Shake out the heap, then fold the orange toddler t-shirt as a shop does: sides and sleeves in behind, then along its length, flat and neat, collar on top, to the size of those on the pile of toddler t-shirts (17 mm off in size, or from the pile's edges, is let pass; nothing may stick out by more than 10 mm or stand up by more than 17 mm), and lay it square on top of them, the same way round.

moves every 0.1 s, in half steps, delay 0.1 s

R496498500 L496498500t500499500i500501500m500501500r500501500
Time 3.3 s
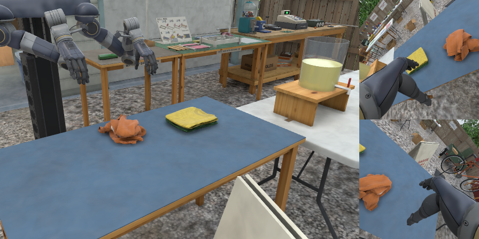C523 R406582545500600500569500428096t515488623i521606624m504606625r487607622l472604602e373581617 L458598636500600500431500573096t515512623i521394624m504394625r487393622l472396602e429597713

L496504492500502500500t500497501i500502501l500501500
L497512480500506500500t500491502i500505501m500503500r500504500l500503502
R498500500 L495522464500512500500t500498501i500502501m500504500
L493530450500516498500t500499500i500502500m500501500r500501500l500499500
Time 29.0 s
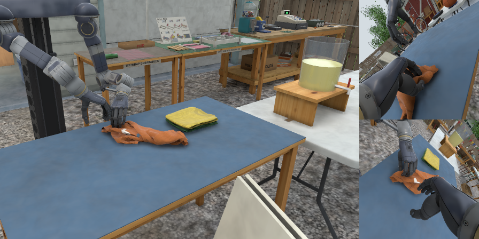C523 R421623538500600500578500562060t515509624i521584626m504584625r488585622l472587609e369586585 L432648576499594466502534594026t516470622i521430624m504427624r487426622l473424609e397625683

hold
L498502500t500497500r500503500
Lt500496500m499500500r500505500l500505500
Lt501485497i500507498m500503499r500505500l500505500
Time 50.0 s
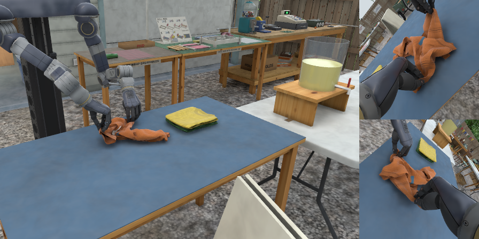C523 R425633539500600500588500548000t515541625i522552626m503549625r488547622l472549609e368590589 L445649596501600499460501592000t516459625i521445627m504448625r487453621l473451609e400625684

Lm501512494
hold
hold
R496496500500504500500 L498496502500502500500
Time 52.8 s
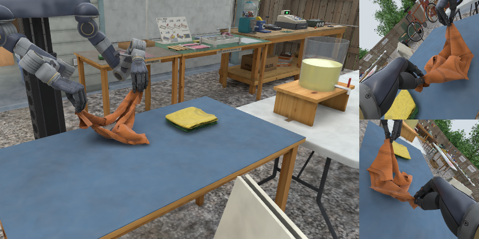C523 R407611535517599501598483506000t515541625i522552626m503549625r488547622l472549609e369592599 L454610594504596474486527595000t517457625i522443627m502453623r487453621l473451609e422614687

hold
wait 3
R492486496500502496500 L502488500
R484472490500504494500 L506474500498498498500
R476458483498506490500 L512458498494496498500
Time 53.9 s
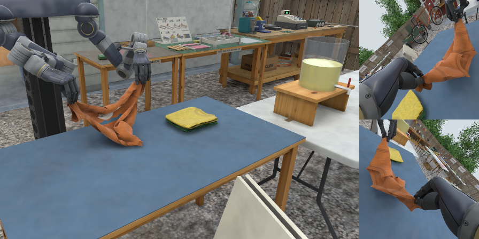C523 R401595529530595499595470498000t515541625i522552626m503549625r488547622l472549609e372585594 L459595593507594466482534592000t517457625i522443627m502453623r487453621l473451609e430608686

R474436481500510486500 L512438498490494498500
R476436483500510484500e513464478 L510436496490494500500e532470497
R478436485498510486500e512462482 L510434496490496500500
R482436490498508488500 L508434498492496498500
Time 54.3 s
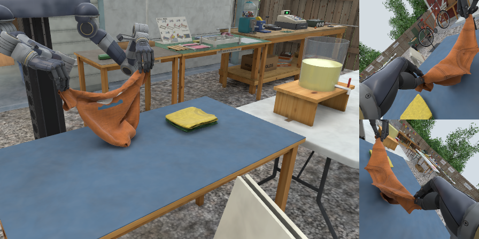C523 R397583526539592497592461491000t515541625i522552626m503549625r488547622l472549609e374578589 L462583592509592461480540589000t517457625i523443627m502453623r487453621l473451609e437602685

R486434492498508490500 L506434498492498498500
R486434492498508490500 L506434496492500498500
R486434490500508492500 L506434496492500498500
R488434490498508492500e504458482 L504432496492500498500
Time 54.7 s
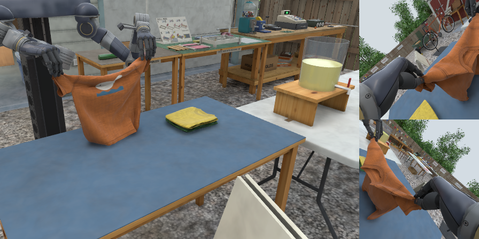C523 R394568523545589493588454486000t515541625i522552626m503549625r488547622l472549609e376570585 L465568591511589456479546586000t517457625i523443627m502453623r487453621l473451609e443594682

R490432490498508492500e506456488 L504432496492500498500
R490432492498508492500e504458488 L504432498492500498500
R492432492498508492500 L504432498492500498500
R494432492498508492500 L502430498492500498500
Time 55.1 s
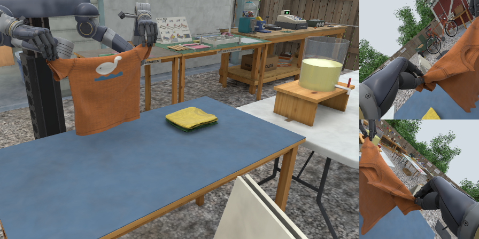C523 R393553521550586489584449482000t515541625i522552626m503549625r488547622l472549609e377561583 L466553590512586450480551584000t517456625i523443627m502453623r487453621l473451609e448585680

R494432492498506492500 L502430498492500498500
R496434494498506492500 L502434498492500498500e518456492
R496440496498508494500 L500440498494500498500t504458474
R496454498498506496500e498470498 L498454500494498498500
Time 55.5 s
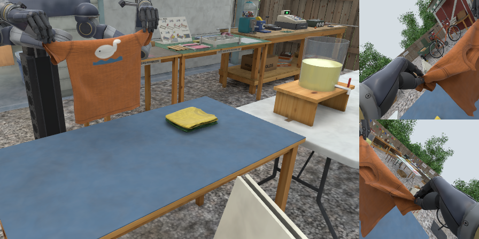C523 R393539519554583485580444478000t515541625i522552626m503549625r488547622l472549609e376553580 L467539590513583446481556581000t517456625i523443627m502453623r487453621l473451609e453576678

R496470498500502496500 L498470500
R498486500 L498484500
R498496500
hold
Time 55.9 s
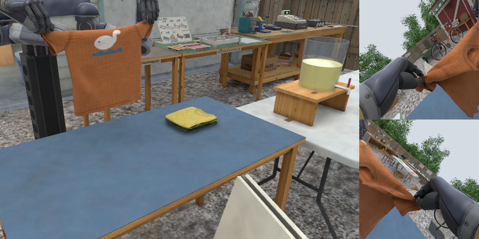C523 R393533519555582484579443477000t515541625i522552626m503549625r488547622l472549609e376550580 L468533589514582444481557579000t517456625i523443627m502453623r487453621l473451609e453573677

hold
hold
hold
hold
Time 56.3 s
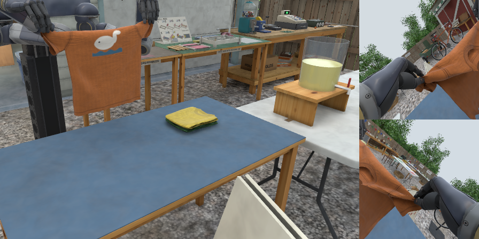C523 R393533519555582484579443477000t515541625i522552626m503549625r488547622l472549609e376550580 L468533589514582444480558579000t517456625i523443627m502453623r487453621l473451609e453573677

hold
hold
hold
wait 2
R506538490 L506536490
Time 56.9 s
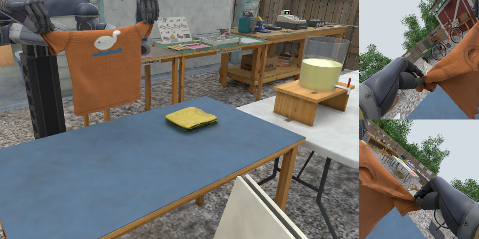C523 R393533519555582484579443477000t515541625i522552626m503549625r488547622l472549609e376550580 L468533589514582444480558579000t517456625i523443627m502453623r487453621l473451609e453573677

R512576482 L512576484
R502592496e503562522 L502592496
R484576516e503550526 L484576516
R473510527e502508510 L473510527
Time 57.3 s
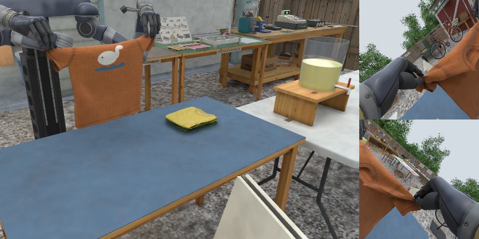C523 R394551518555582484578443477000t515541625i522552626m503549625r488547622l472549609e377562584 L468551589514582444480558579000t517456625i523443627m502453623r487453621l473451609e447588680

R473440525e502466492 L475440525
R490410504e499442478 L492408504
R510422482e497450476 L508420482
R521488473e496494490 L521486473
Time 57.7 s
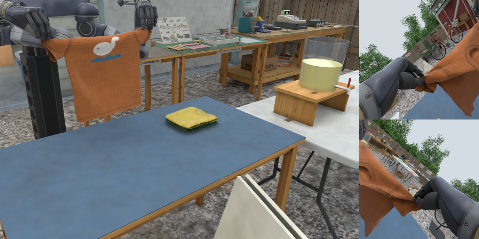C523 R392536520555582484579443477000t515541625i522552626m503549625r488547622l472549609e377552581 L467536590514582444481558579000t517456625i523443627m502453623r487453621l473451609e452576678

R519558476e502540508 L519556476
R502588496e505560524 L502588498
R482576518 L483576520
R471510529 L473510527
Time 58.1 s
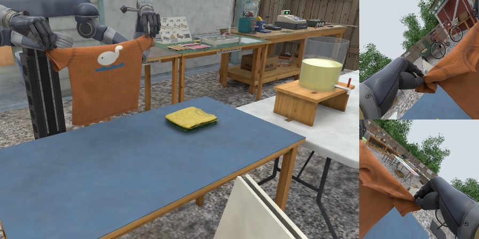C523 R394551518555582484579443477000t515541625i522552626m503549625r488547622l472549609e377562584 L468551589514582444480558579000t517456625i523443627m502453623r487453621l473451609e447588680

R473440525 L473442525
R486410510 L486410512e534424493
R498416496 L498414496e532418489
R502450494500502500500 L500446494e518450488
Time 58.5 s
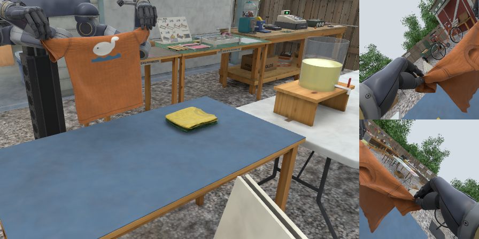C523 R391535521555582484579443477000t515541625i522552626m503549625r488547622l472549609e377552581 L466535592514582444481557579000t517456625i523443627m502453623r487453621l473451609e453576679

R500484498 L498480498
hold
R496498502
hold
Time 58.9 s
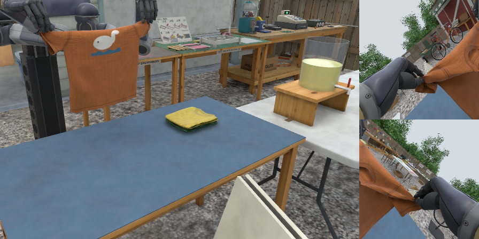C523 R391533521555582484578443476000t515541625i522552626m503549625r488547622l472549609e376551581 L466533591514582444480557579000t517456625i523443627m502453623r487453621l473451609e453573678

hold
hold
R496500500
hold
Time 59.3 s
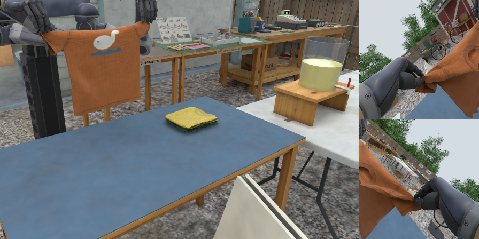C523 R391533521555582484578442476000t515541625i522552626m503549625r488547622l472549609e376551581 L466533591514582444480558579000t517456625i523443627m502453623r487453621l473451609e453574678

hold
R490504506500500502500 L492504506502500500500
R484510512502500504500e502492508 L484510512504500500500
R476516517502502506500e509464536 L476516519506498502500
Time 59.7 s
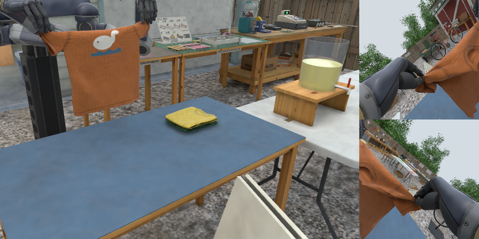C523 R389535522553583484580444476000t515541625i522552626m503549625r488547622l472549609e377550581 L464535593513583446480556581000t517456625i523443627m502453623r487453621l473451609e453574679

R471520523502504508500e509450548 L471520523508498502500
R469524527504502508500e507452548 L469524527510498502500
R469526527504502510500e503460542 L469526527510496502500
R469528527504502510500e501470536 L469526525510496502500
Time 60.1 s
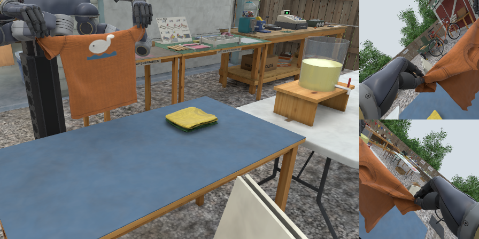C523 R384540527548586485582449473000t515541625i522552626m503549625r488547622l472549609e378540592 L458540598513586451477551583000t517456625i523443627m502453623r487453621l473451609e452576683

R469528525504504510500e499476532 L469526523510498502500
R471526523504504510500e499484526 L469528523510498502500
R478518515e500492514 L473526523510498502500
Re500496504 L482516516
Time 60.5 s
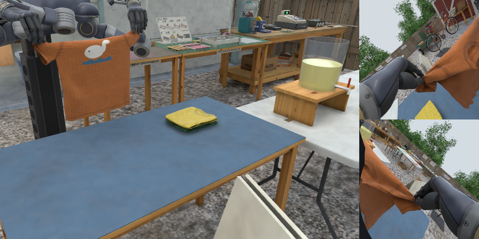C523 R378546532543589486584455470000t515541625i522552626m503549625r488547622l472549609e378536598 L452547604512590458475544586000t517456625i523443627m502453623r487453621l473451609e451578686

hold
R498500500500500502500
hold
hold
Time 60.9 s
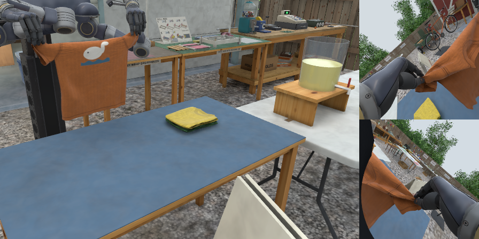C523 R378546532542590486585456470000t515541625i522552626m503549625r488547622l472549609e378536598 L452547604512590458475543586000t517456625i523443627m502453623r487453621l473451609e451579687

hold
L496496500
R496496500 L496496500
hold
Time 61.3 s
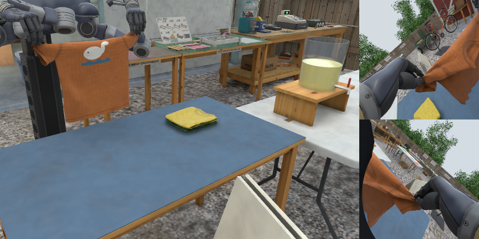C523 R378546532542590486585456471000t515541625i522552626m503549625r488547622l472549609e378536598 L452547604512590458475543586000t517456625i523443627m502453623r487453621l473451609e451578687

hold
hold
hold
hold
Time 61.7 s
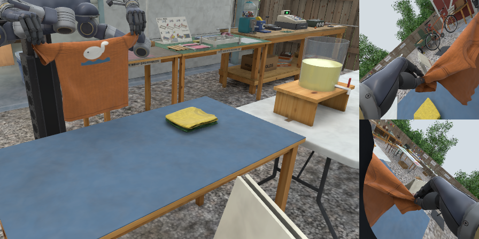C523 R378546532542590486585456471000t515541625i522552626m503549625r488547622l472549609e378536598 L452547604512590458475543586000t517456625i523443627m502453623r487453621l473451609e451578687

hold
hold
hold
hold
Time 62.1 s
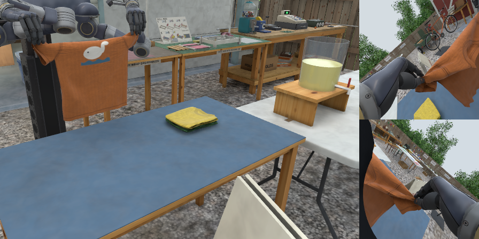C523 R378546532542590486585456471000t515541625i522552626m503549625r488547622l472549609e378536598 L452547604512590458475544586000t517456625i523443627m502453623r487453621l473451609e451578687

hold
hold
hold
hold
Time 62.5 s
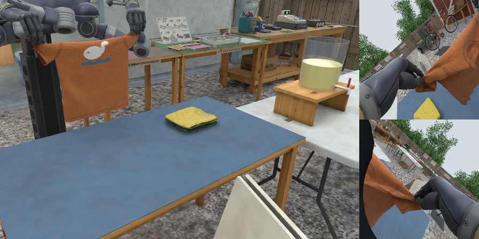C523 R378546532542590486585456471000t515541625i522552626m503549625r488547622l472549609e378536598 L452547604512590458475543586000t517456625i523443627m502453623r487453621l473451609e451578687

hold
hold
hold
hold
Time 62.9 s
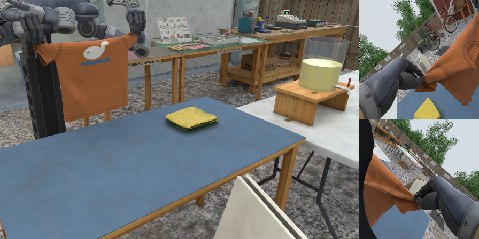C523 R378546532542590486585456471000t515541625i522552626m503549625r488547622l472549609e378536598 L452547604512590458475544586000t517456625i523443627m502453623r487453621l473451609e451578687

hold
hold
hold
hold
hold
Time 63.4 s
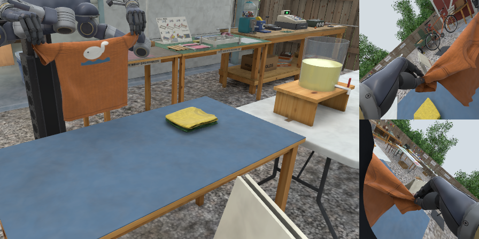C523 R378546532542590486585456471000t515541625i522552626m503549625r488547622l472549609e378536598 L452547604512590458475543586000t517456625i523443627m502453623r487453621l473451609e451578687

hold
hold
hold
hold
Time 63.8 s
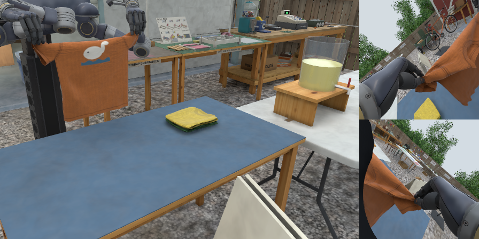C523 R378546532542590486585456471000t515541625i522552626m503549625r488547622l472549609e378536598 L452547604512590458475543586000t517456625i523443627m502453623r487453621l473451609e451578687

hold
R490506506500504500500 L492504506500494500500
R484516514500510500500 L486510510500488500500
R475524521500518500500e503514536 L480518515502484500500
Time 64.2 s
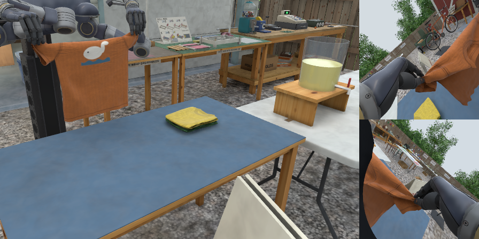C523 R377548533541590484584456467000t515541625i522552626m503549625r488547622l472549609e378538599 L451548605514590459471543585000t517456625i523443627m502453623r487453621l473451609e450579687

R469530525500522502500e503516546 L473526521502480500500
R467534529500524502500e503518558 L471530525502476500500
R467536531502524502500e498514562 L469532527502476500500
R465536535502518502500e497516552 L465532531502484500500
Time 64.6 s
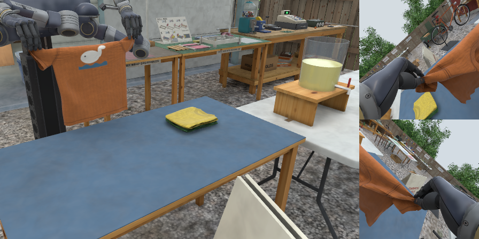C523 R371554538538590478578456455000t515541625i522552626m503549625r488547622l472549609e379541612 L446554610520591462459543581000t517456625i523443627m502453623r487453621l473451609e449581691

R465536535500510502500e497520532 L465534533500490502500
R473536523500504502500e497508522 L473536523502494502500
R486540510502504504500e495504522 L486540512504498502500
R500546496506502506500e497504520 L500546496506500502500
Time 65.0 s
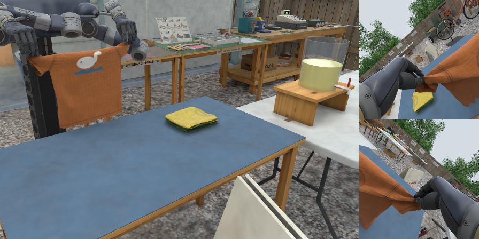C523 R365562545535591476575458449000t515541625i522552626m503549625r488547622l472549609e378543618 L440562616521591465452541578000t517456625i523443627m502453623r487453621l473451609e444588695

R512550484506500506500e498500516 L512548484508500504500
R521546477504500506500e496502508 L519546476508500504500
R523538473504500506500 L523538473506500502500
R525532471504500504500 L525532469506500502500
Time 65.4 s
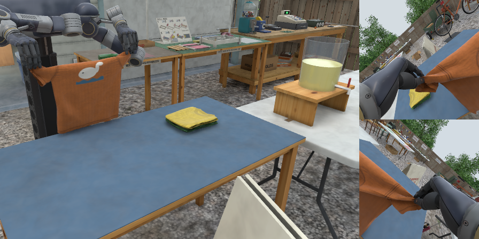C523 R369573541530593479577464447000t515541625i522552626m503549625r488547622l472549609e378544620 L444573612518593469451536580000t517456625i523443627m502453623r487453621l473451609e440596694

R527530467502500504500 L529530467506500502500
R529530465502500504500 L531528465504500502500
R531530465504502504500 L531530465504500502500
R529532465504502504500e504532484 L529532467506500502500
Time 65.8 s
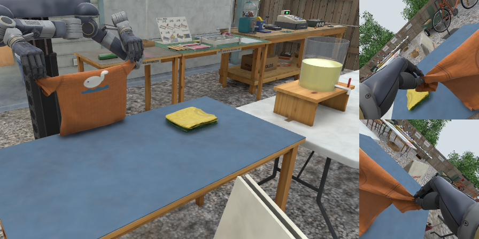C523 R377581533526595483578468446000t515541625i522552626m503549625r488547622l472549609e379549617 L452581604516595474451531581000t517456625i523443627m502453623r487453621l473451609e439598690

R527534467502500506500e502532484 L527532469506498502500e502502490
R525534469502500506500 L527532469504498502500e500502490
R525534471502500504500 L525534469504500502500e498504488
R525536469504500504500 L525534469504500502500
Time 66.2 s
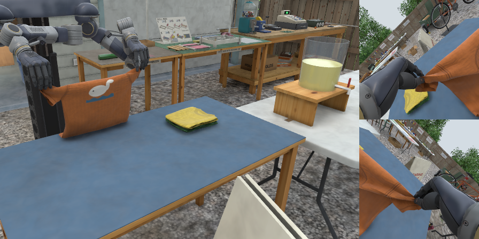C523 R383589526522596485579473446000t515541625i522552626m503549625r488547622l472549609e379555613 L458589597514596478450526582000t517456625i523443627m502453623r487453621l473451609e439599688

R527536469504500504500 L527534469506500502500
R527536469502502504500 L527534469506500502500
R525534471502502504500 L525534471504500502500
R525534471502500506500e501512480 L525536471504500502500
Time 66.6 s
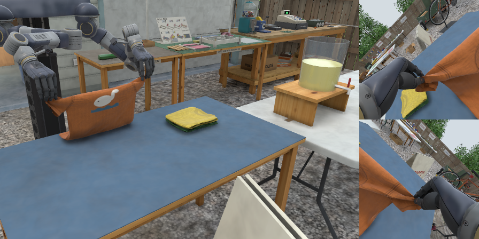C523 R389596520519597487580477445000t515541625i522552626m503549625r488547622l472549609e379559609 L464596590512598481449522583000t517456625i523443627m502453623r487453621l473451609e440599684

R525536471504500504500e501510476 L525536471504500502500
R525536471504500504500e499516472 L527534471504500502500
R525536469502500504500e499516474 L525534471504500502500
R525536471502500504500e499512476 L525536471504498502500
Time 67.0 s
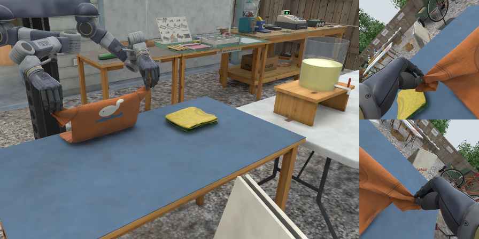C523 R395605513515598490581482444000t515542625i522552626m503549625r488547622l472549609e379562603 L470605584509598485449518584000t517456625i523443627m502453623r487453621l473451609e440598680

R525536471502500504500 L525536471504500502500
R525538471502500504500 L525536471504500502500
R525538471502500504500 L525536471504500502500
R525536471502502504500 L525534471504500502500
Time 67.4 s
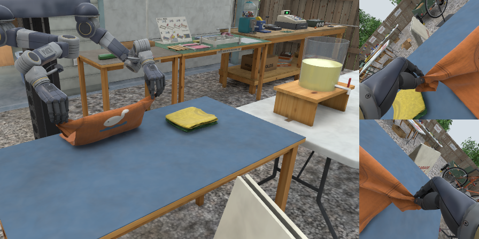C523 R402613506512599492582486444000t515542625i522552626m503549625r488547622l472549609e379565597 L476613577507599488448514584000t517456625i523443627m502453623r487453621l473451609e441597674

R525536471502502504500 L525534471504500502500
R525536471502500504500e493510464 L527536471504500502500
R525536471502500502500e493506462 L527536471504500500500
R525536471502500502500 L525534471504498500500
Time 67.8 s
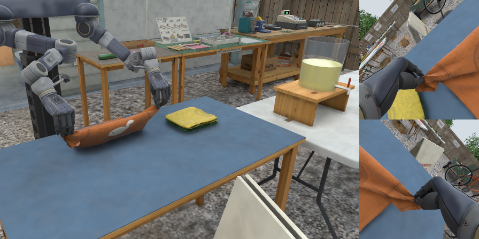C523 R408622500508600494582490444000t515542625i522552626m503549625r488547622l472549609e377567590 L483622571505600492448509585000t517456625i523443627m502453623r487453621l473451609e442595667

R525536471502500504500 L525534471504498502500e507480464
R525534471502500504500 L525534471504500502500
R525536471502500502500 L527534473504500500500
R523534473502500502500 L525534473502500502500
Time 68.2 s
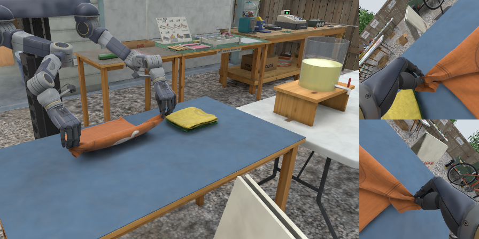C523 R415632492505600497582494444000t515542625i522552626m503549625r488547622l472549609e374571581 L490631563503600496448505585000t517456625i523443627m502453623r487453621l473451609e443591659

R521530475502500502500 L521528475502500502500
R514522482500500502500 L514522482
R508512490 L508512490
R504504496500502500500 L502504496
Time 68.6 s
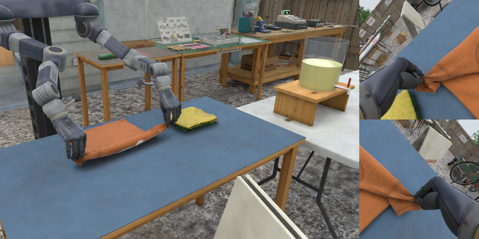C523 R418637488503600498583496444000t515542625i522552626m503549625r488547622l472549609e371573574 L494636559502600497448503585000t517456625i523443627m502453623r487453621l473451609e443589652

L500500500502500500500
hold
hold
hold
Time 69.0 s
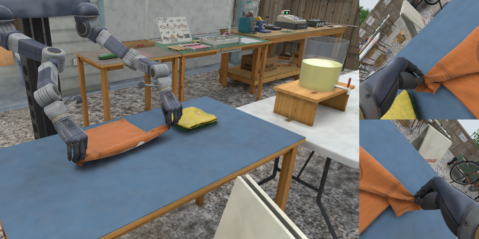C523 R419637488503600498582496443000t515542625i522552626m503549625r488547622l472549609e371573574 L494637559501600498448503585000t517456625i523443627m502453623r487453621l473451609e443588651

hold
R500504500 L500504500
R502512496 L502512498
R504522492502500502500 L504522494502500500500
R504530490 L506528490
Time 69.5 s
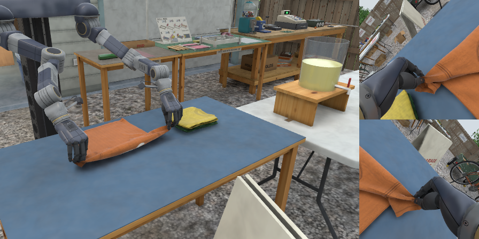C523 R420639487503600498582497443000t515542625i522552626m503549625r488547622l472549609e369574571 L495639558501600498448502585000t517456625i523443627m502453623r487453621l473451609e442588649

R506532490502500502500 L508530490502500500500
R506528490 L506526492502500502500
R504520494500500502500 L504520496
R500512498 L502512498502500500500
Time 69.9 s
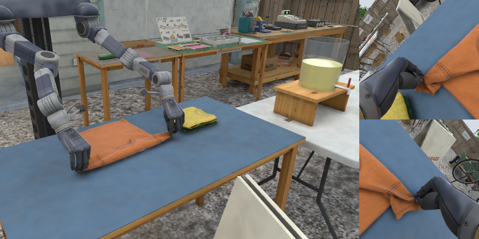C523 R422646485501600500582499443000t515542625i522552626m503549625r488547622l472549609e365576564 L497646556500600500448500585000t517456625i523443627m502453623r487453621l473451609e440586643

hold
hold
hold
hold
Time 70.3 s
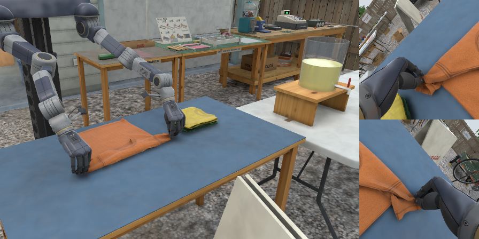C523 R422647484501600500582499443000t515542625i522553626m503550625r488547622l472549609e364577564 L497647555500600501448500585000t517456625i523443627m502453623r487453621l473451609e440585641

hold
R496498502t506542475i496473486 Lt504458475i496529486m502507496
Rt504530484i497482492m501496496r499505500l499505501 Lt502471484i497520491m502502498r500495501l498495501
Rt501505496i499500498m501508500r499510500l499512501 Lt499496496i498501498m501491501r499485502l498487501
Rt500487500i499513499m501513500r499522502l500518500 Lt498515499i499489499m501482502r499480502l500481500
Rt500483500i499516499m501515500r500516501 Lt498519500i498488499m501481502r501488499
Rt500481501i498515499m500512501r501510499l501507499 L496498502t497522501i499490498m501484501r501492498
